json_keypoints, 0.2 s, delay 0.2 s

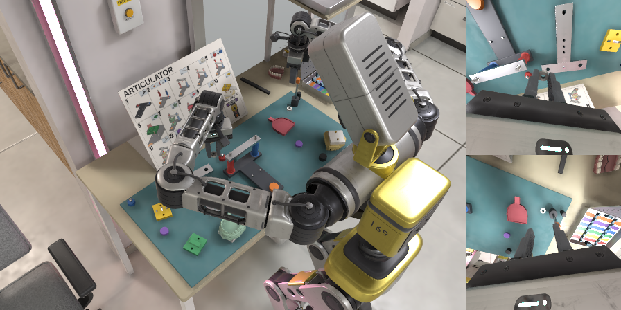R 518 -280 173, 0 0 -100, 53 -85 0, 38. L 461 142 141, 0 0 -100, 50 87 0, 19. Base. Camera -203 657 1138, 48 -43 -77, -67 -74 -1
{"right": {"points": [518.1, -280.3, 292.9, 502.4, -255.8, 172.9, 533.5, -305.1, 172.9]}, "left": {"points": [461.1, 141.2, 261.0, 470.7, 158.4, 141.1, 451.5, 124.8, 141.0]}, "base": [0.0, 0.0, 0.000]}

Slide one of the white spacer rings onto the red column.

{"right": {"points": [518.1, -280.3, 293.2, 502.5, -255.8, 173.2, 533.5, -305.0, 173.2]}, "left": {"points": [448.5, 106.8, 276.2, 453.9, 115.3, 156.2, 442.0, 98.7, 156.2]}}
